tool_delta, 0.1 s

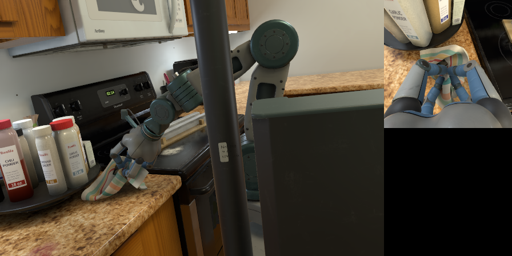R -239 306 864, -62 68 40, 79 52 33, 11, tips 0 -14 153, 10 0 152, 0 16 154, -17 0 154. Base. Camera 1297, -3 24 97, 99 14 0

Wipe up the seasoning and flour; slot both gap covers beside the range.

R502474473501499498489t500517489i473500480m500468476r534500476 B500500500
